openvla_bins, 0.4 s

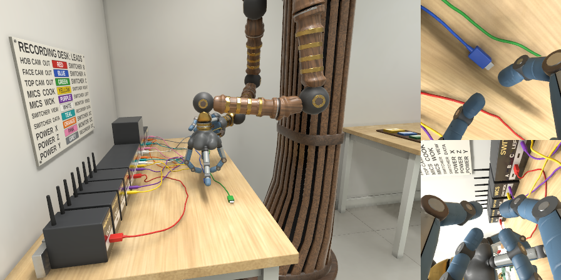R -71 -31 1170, -77 33 -55, 55 77 -31, 38, tips 0 -28 179, 29 0 179, 0 29 179, -28 0 179. L -19 132 1020, 2 97 25, 100 -4 7, 31, tips 0 26 163, 146 0 157, 0 -25 163, -146 0 158. Base. Camera 436, -3 -97 -25

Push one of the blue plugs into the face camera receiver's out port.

128 128 128 128 128 128 49 128 128 128 128 128 128 128 128 128 128 128 128 129 145 141 129 136 129 41 128 128 128 128 128 128 128 128 128 128 128 128 128 128 128
